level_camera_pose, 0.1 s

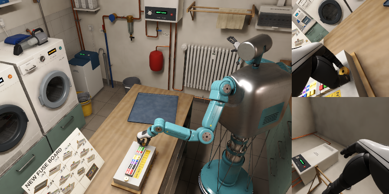R 691 720 1732, -29 22 93, -39 -91 10, 96, tips 15 -12 123, 21 106 124, 4 106 125. L -47 1079 973, 0 100 0, 98 0 -18, 8, tips 16 -29 124, 15 -61 125, 6 -44 68. Base. Camera 2014, -2 58 81, 100 3 0
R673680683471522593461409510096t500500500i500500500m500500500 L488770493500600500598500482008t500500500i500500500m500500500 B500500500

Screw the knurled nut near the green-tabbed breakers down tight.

L488770493500600500596500470000t502472489i506528486m500500497
